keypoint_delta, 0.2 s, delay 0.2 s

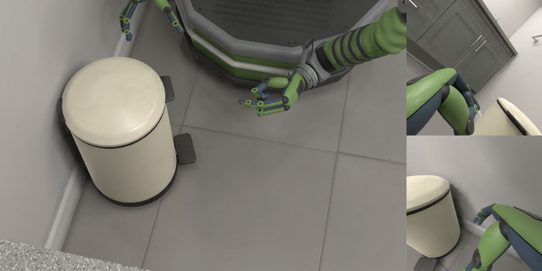R -207 1417 1120, 7 87 -49, -100 6 -4, 118, tips 15 -28 141, 23 110 144, 6 110 144. L 22 1386 879, -99 13 -11, -8 21 98, 0, tips 22 -48 91, 15 -41 143, 7 -33 81. Camera 1706, -5 87 49, 100 6 0

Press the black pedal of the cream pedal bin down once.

L470497498513549514505540517t500500500i500499501m500500500
